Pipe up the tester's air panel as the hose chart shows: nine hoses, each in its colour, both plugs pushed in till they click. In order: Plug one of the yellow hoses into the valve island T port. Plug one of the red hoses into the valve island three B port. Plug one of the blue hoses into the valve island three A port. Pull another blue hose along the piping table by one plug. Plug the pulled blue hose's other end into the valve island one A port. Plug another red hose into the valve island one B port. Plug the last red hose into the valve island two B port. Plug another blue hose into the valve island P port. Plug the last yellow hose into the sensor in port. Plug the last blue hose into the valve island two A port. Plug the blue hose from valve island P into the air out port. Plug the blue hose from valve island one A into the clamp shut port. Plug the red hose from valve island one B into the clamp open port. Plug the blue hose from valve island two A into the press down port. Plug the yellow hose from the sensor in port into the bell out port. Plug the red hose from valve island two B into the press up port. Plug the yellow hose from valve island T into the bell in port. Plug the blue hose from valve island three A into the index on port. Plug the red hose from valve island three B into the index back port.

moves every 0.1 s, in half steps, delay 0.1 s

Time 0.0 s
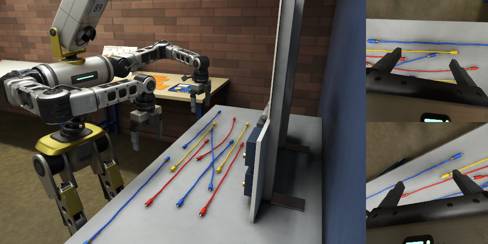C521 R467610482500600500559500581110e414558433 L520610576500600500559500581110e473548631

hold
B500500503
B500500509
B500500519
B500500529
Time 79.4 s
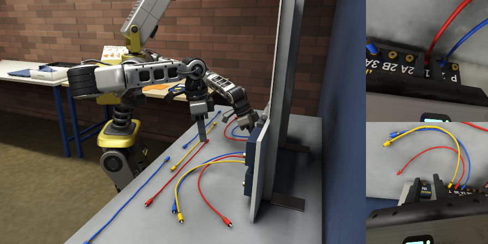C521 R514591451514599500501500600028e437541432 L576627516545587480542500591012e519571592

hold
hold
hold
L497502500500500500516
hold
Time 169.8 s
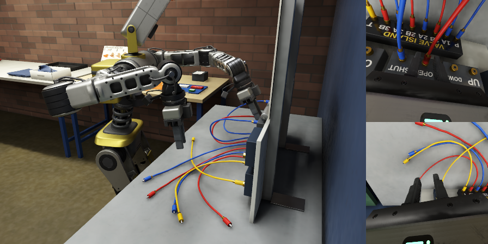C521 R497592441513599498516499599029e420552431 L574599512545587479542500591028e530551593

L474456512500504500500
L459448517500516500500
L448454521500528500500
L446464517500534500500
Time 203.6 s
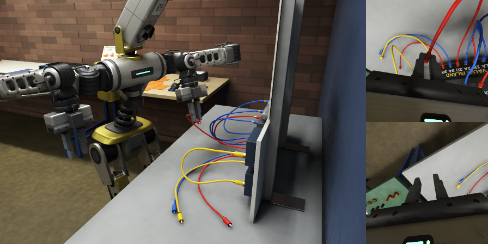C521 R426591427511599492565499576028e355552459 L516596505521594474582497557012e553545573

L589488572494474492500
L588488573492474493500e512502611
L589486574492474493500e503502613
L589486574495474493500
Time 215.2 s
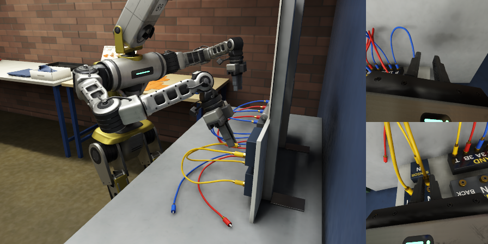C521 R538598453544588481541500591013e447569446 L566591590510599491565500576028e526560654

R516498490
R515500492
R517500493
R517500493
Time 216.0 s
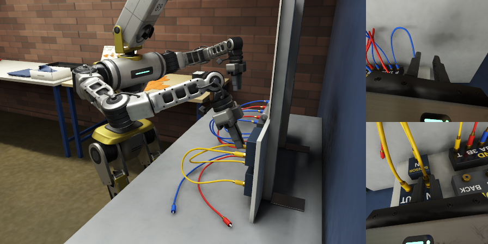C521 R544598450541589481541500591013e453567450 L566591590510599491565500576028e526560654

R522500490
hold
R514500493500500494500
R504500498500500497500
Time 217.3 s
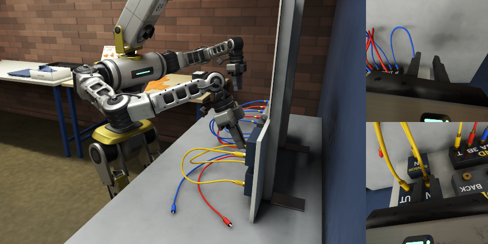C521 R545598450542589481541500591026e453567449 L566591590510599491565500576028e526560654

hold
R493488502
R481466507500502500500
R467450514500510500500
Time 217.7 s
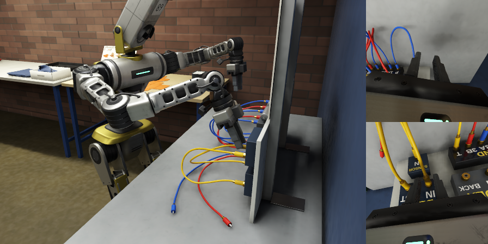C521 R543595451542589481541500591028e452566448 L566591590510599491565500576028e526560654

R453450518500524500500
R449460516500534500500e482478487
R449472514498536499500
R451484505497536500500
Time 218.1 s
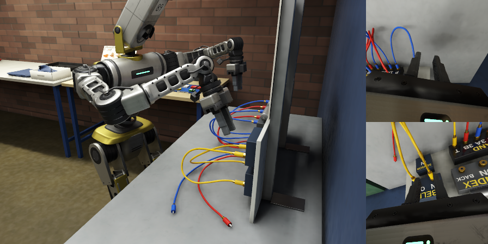C521 R534587454538588473557500582028e449563446 L566591590510599491565500576028e526560654

R453494496500536500500
R455502488500538500500
R455508482500538500500e482496490
R454514476499536502500e476492488
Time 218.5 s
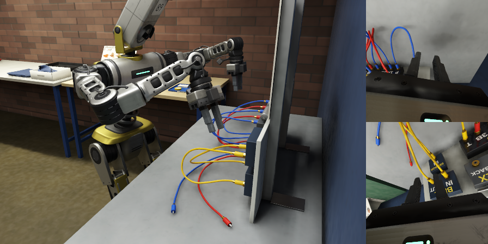C521 R524586453530588463577500564028e446562444 L566591590510599491565500576028e526560654

R455518469497536500500e475484486
R457522468498536499500e471484485
R456524465500536500500e472486486
R456524465500536500500e472484486
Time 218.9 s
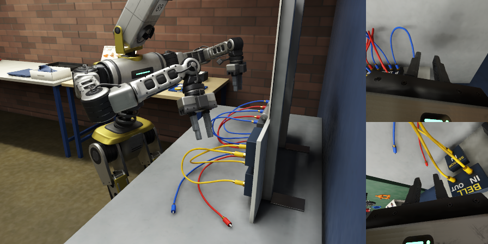C521 R513590445518587455593500538028e439559441 L566591590510599491565500576028e526560654

R454530465498536499500e469480489
R452538464498536499500e468488488
R451546462500536500500e469506489
R452558464500532500500
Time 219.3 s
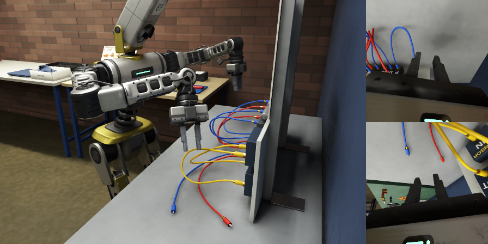C521 R503598438506587451599500512028e432557438 L566591590510599491565500576028e526560654

R458570466499526502500
R464576471500518500500
R471580478500510500500
R476582482
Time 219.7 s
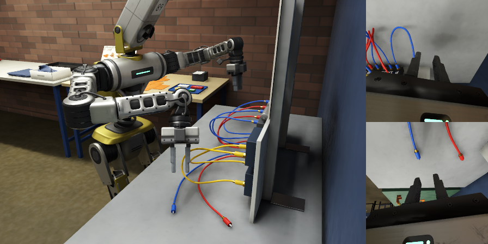C521 R495614431499587450600500497028e427565437 L566591590510599491565500576028e526560654

R480582483e482532500
R483574486e484522500
R488558490
R492536493
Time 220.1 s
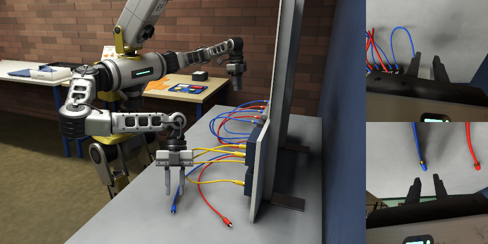C521 R491628428498587450600500497028e424569437 L566591590510599491565500576028e526560654

hold
hold
R500500500
hold
R500506500
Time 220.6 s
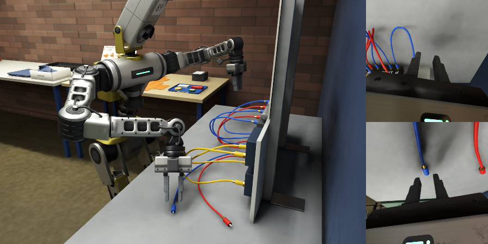C521 R491632428499587450600500497028e423571437 L566591590510599491565500576028e526560654

R498516499
R498526499
R500530497
R501526498498498499500
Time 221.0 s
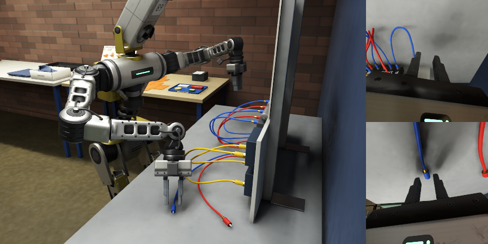C521 R491636427499587450600500497028e423573438 L566591590510599491565500576028e526560654

R500518500
R500510500
R500506500
hold
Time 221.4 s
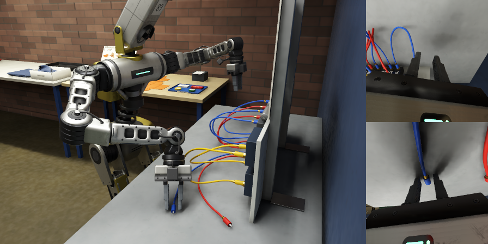C521 R491639427499586450600499498029e423575438 L566591590510599491565500576028e526560654

R502502501500500500471
hold
R502502501
hold
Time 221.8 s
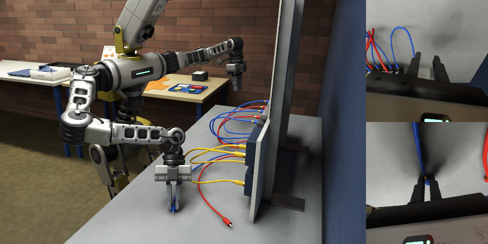C521 R491639428499586450600500498012e423575438 L566591590510599491565500576028e526560654

R500498500
R502476507
R500450516503498500500
R477436533506490502500
R452434549510482504500e452464488
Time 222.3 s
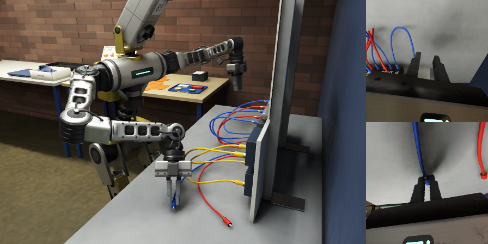C521 R491634429500587450600499499012e423573437 L566591590510599491565500576028e526560654

R447438565512478505500e447466488
R453444576513476503500e458472493
R472450587515474505500e489480498
R491454596515474505500e514482499
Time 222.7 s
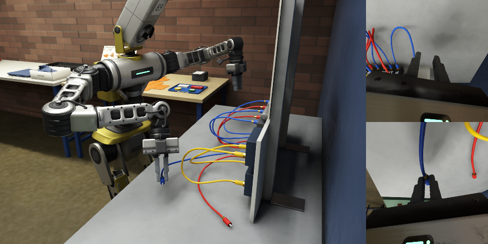C521 R480619444506591459599501516012e412565435 L566591590510599491565500576028e526560654

R507458602513474506500
R519462604513476506500
R524464603515476505500e575482512
R527464603513476503500e578464514
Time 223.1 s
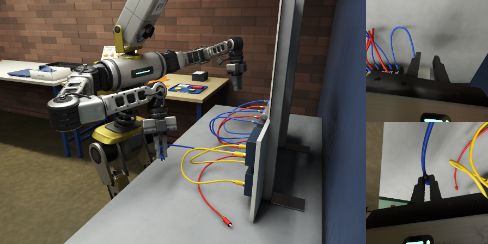C521 R482611466509595469594502534012e424562436 L566591590510599491565500576028e526560654

R534464598511474502500e581464520
R546464590510472501500e581472528 Le499494502
R566464573504470498500
R583466554498466493500
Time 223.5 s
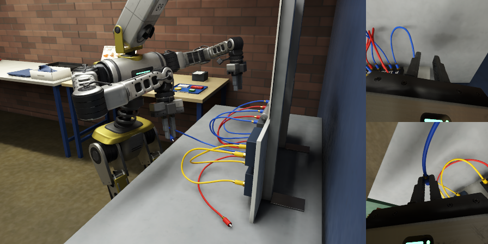C521 R489604484512597477587500550012e437557440 L566591590510599491565500576028e526560654

R594466531495466490500
R599470514492466488500
R604472502489466485500
R606474499487468484500
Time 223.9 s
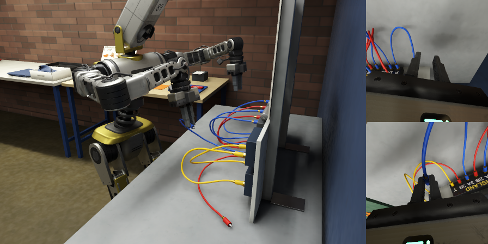C521 R511596492525594478570498572012e453552449 L566591590510599491565500576028e526560654

R605474498489468485500
R605476498489468485500
R602484495489470485500
R594496492489476488500
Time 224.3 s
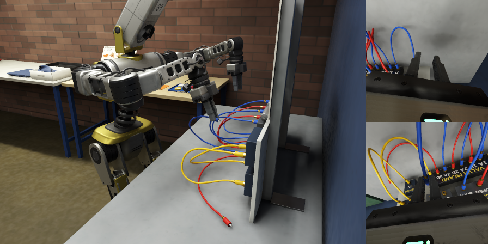C521 R530591492537590478553498585012e459551454 L566591590510599491565500576028e526560654

R578516486494484492500
R562532480497492495500
R547536480498496496500
R533532483
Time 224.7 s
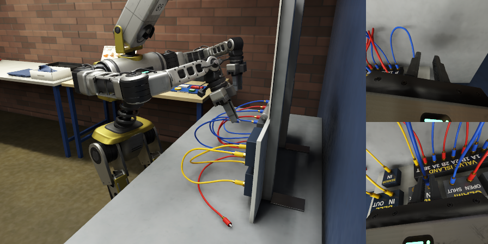C521 R549595489545587479542500591012e465554460 L566591590510599491565500576028e526560654

R516520490
hold
hold
hold
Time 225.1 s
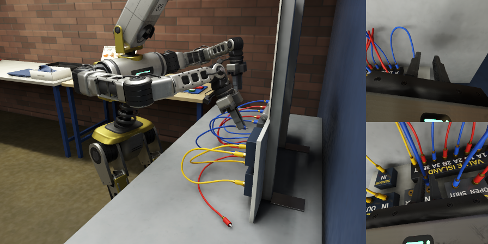C521 R552598488546586479541500591012e466556460 L566591590510599491565500576028e526560654

hold
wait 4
R511500494502500501500
R520502486502500504500
R523502486502500504500
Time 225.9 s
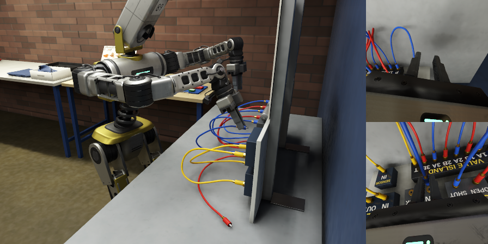C521 R553598486545587479541500591012e467556461 L566591590510599491565500576028e526560654

R520500489
R518500489
R515500492
R515500495
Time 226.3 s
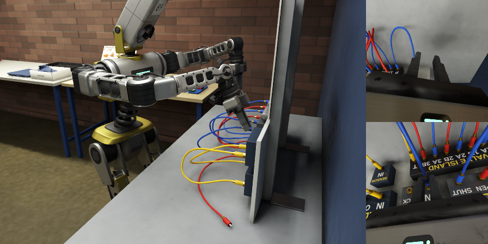C521 R557598484544588480541500591012e469556464 L566591590510599491565500576028e526560654

R517500493
R518500492
R522500490498500496500
R526500488
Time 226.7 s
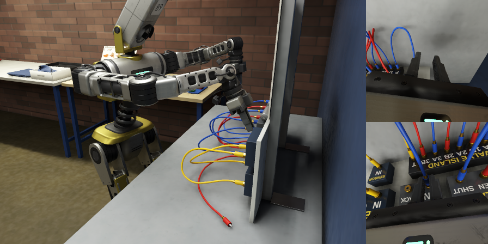C521 R559598483543588480541500591012e470556466 L566591590510599491565500576028e526560654

R527500487498500493500
R522500490
R521500491
R512500495500500494500
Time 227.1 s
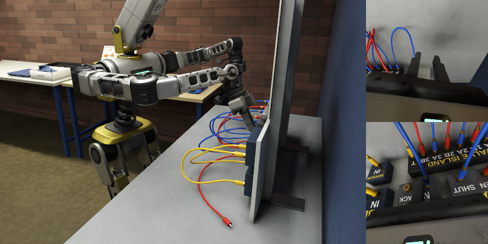C521 R561598482543588480542500591012e471556467 L565591590511599491565500576028e526560654

R504500498500500497500
R500500500
R499502502
R497502503
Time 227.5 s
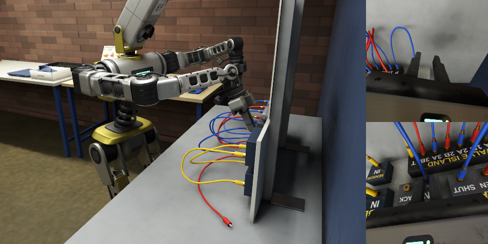C521 R561598482543588480542500591012e470556466 L566591590510599491565500576028e526560654

hold
R497500503502500501500
hold
hold
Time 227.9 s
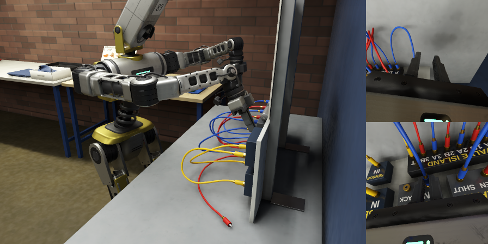C521 R561598482544587480542500591012e470556465 L566591590510599491565500576028e526560654

R497500503502500501516
hold
hold
hold
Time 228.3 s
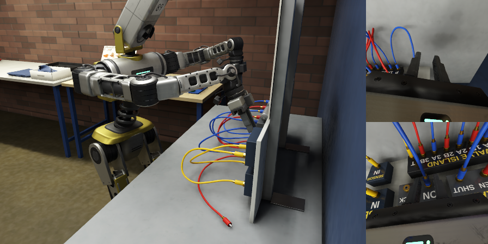C521 R560598483544588480542500591028e470557465 L566591590510599491565500576028e526560654

R497498500
R486478504
R471454512e489470485
R449442522498502499500e477462475
R429444524500504500514
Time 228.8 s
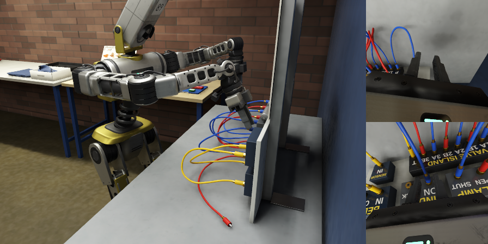C521 R556592485544588480542499591028e467551462 L566591590510599491565500576028e526559654

R423460491500504500500
R430476450500506500500
R444496418500506500500
R460506402499506502500
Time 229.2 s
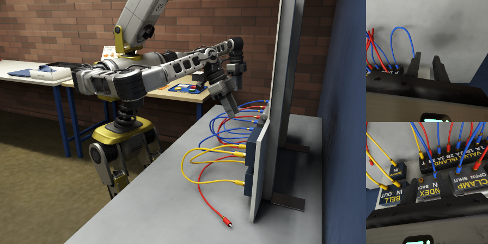C521 R542584482544587478545500589042e459549454 L566591590510599491565500576028e526560654

R468510396499506502500e443508459
R471510396500504500500e442506463
R470510394500504500500e439508466
R470512394500506500500
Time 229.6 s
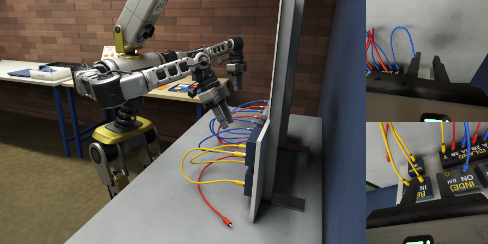C521 R534586458543587476548500588042e443552443 L566592590510599491565500576028e526560654

R471510396
R470512394500504500500
R470516397498506499500
R472526401498506499500
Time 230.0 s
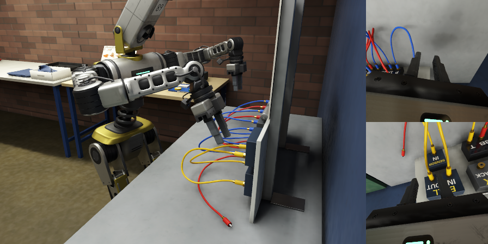C521 R528588438543587475551500586042e435554439 L566591590510599491565500576028e526560654

R475550415
R479570429500502500500e472524492
R487590451500502500500
R492600472
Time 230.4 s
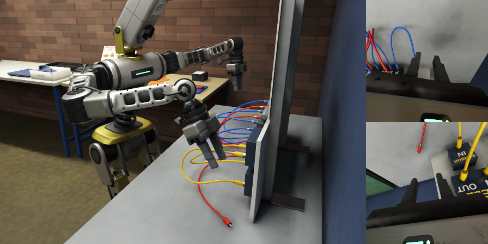C521 R522601418542587474553500585042e427561437 L566591590510599491565500576028e526560654

R497608492
R500606497
R511596496
R522580493
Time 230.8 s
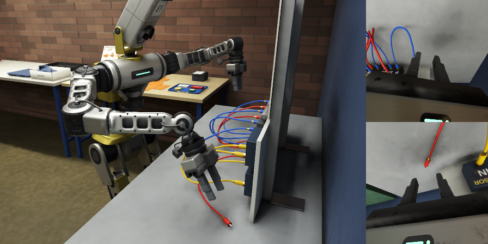C521 R522623416542587474553500585042e428571438 L566591590510599491565500576028e526560654

R529546488e535516514
R533516486e538502514
R522500490498502499500
R508500497
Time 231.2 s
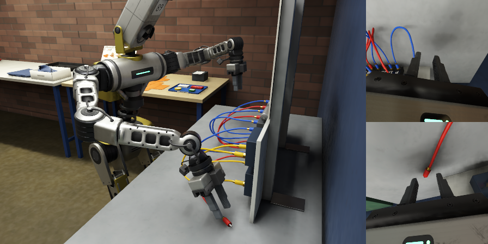C521 R528632413542587474554500584042e435573441 L566591590510599491565500576028e526560654

R501498498
hold
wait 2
R501512498
R500524497
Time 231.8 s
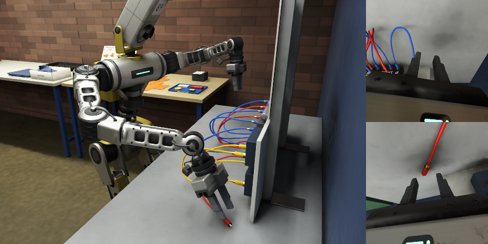C521 R529631413542586473554500584042e435574441 L566591590510599491565500576028e526560654

R500530497502502501500
R500528497
R501522498
R502514501
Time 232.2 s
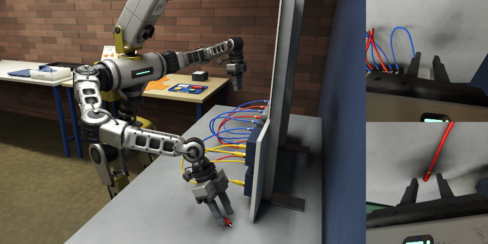C521 R529638413542587473555500584042e437577442 L566591590510599491565500576028e526560654

R500508500
hold
hold
R498502499500500500460
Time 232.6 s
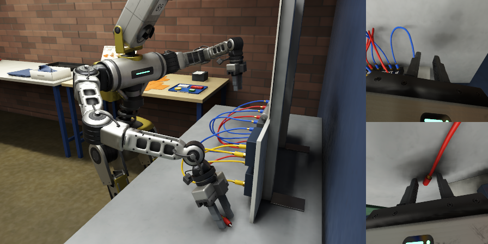C521 R529639413542587473555500584042e437577443 L566591590510599491565500576028e526560654

R500502500500500500460
R502502501500500500473
hold
R499500502
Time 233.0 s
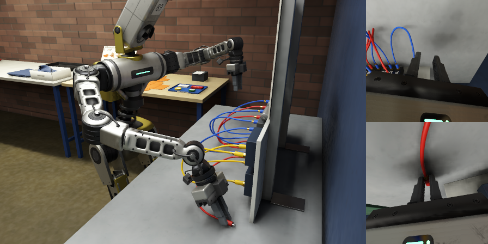C521 R529639412542587472555500584013e437577442 L566591590510599491565500576028e526560654

R488480505500502500500
R475458507502508501500
R458454509504518501500
R445472508506530505500
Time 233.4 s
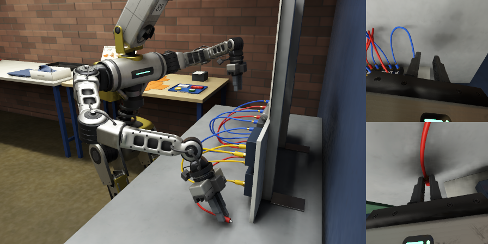C521 R526634413541587472557500582013e433575441 L566591590510599491565500576028e526560654

R442486506508536507500e471482488
R442490506508536507500
R442492508508536507500
R440492511508536507500
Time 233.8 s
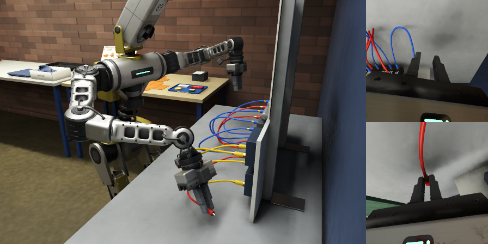C521 R513630415529590467577499564013e425571438 L566591590510599491565500576028e526560654

R439488519508536507500
R435486529506536505500
R431482540507536504500
R426478552507536504500e463486494
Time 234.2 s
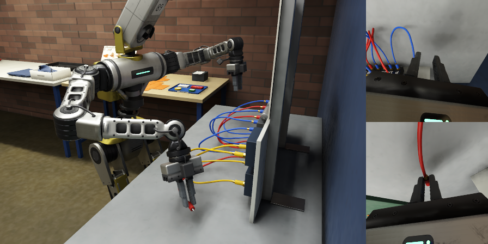C521 R499627420516592465591499541013e417570436 L566591590510599491565500576028e526560654

R425474565507534504500
R430470577507530504500
R443468588509522505500
R457466595510512504500
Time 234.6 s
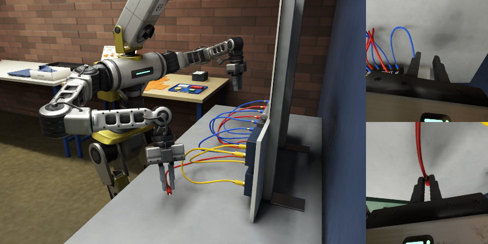C521 R484621435507594467598499518013e410568435 L566591590510599491565500576028e526560654

R478464602509500502500
R493464605507492504500e535490499
R511464607507484504500e561486503
R522464606507478504500e573474505
